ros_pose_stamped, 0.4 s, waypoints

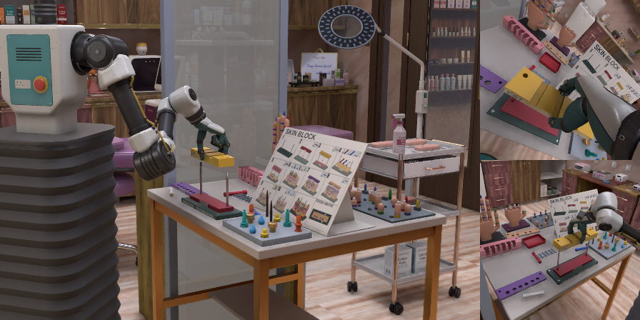R 361 -372 185, 0 0 -100, 73 -69 1, 50, tips 16 14 124, 24 79 125, 6 79 125, -10 43 56, -22 41 51. Base. Camera -1681 -1116 588, 94 30 -19, 30 -95 0
pose: {position: {x: 0.3612, y: -0.3718, z: 0.1846}, orientation: {x: 0.919, y: 0.395, z: 0.001, w: 0.002}}
gripper: {position: 0.0502}
thumb: {thumb_x: 0.0159, thumb_y: 0.0137, thumb_z: 0.1244}
index: {index_x: 0.0235, index_y: 0.0790, index_z: 0.1255}
middle: {middle_x: 0.0060, middle_y: 0.0788, middle_z: 0.1252}
ring: {ring_x: -0.0104, ring_y: 0.0426, ring_z: 0.0557}
little: {little_x: -0.0220, little_y: 0.0415, little_z: 0.0507}
base: {forward: 0.0000, left: 0.0000, turn_left: 0.000}

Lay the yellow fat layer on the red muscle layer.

pose: {position: {x: 0.3541, y: -0.3707, z: 0.1721}, orientation: {x: 0.918, y: 0.395, z: 0.000, w: 0.000}}
gripper: {position: 0.0350}
thumb: {thumb_x: 0.0172, thumb_y: 0.0427, thumb_z: 0.1184}
index: {index_x: 0.0233, index_y: 0.0650, index_z: 0.1235}
middle: {middle_x: 0.0054, middle_y: 0.0650, middle_z: 0.1214}
ring: {ring_x: -0.0106, ring_y: 0.0427, ring_z: 0.0554}
little: {little_x: -0.0215, little_y: 0.0412, little_z: 0.0510}
base: {forward: 0.0001, left: -0.0001, turn_left: 0.000}
